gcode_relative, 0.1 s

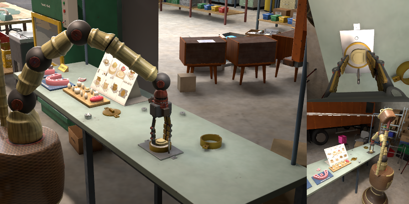R 576 -353 917, -1 0 -100, 99 12 -1, 62. Base. Camera -320 -1983 1786, 44 83 -35, 88 -47 0

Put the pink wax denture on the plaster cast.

G91 G1 X-0.2 Y-0.8 Z17.1 A-0.7 B-0.6 C0.0 S62.2
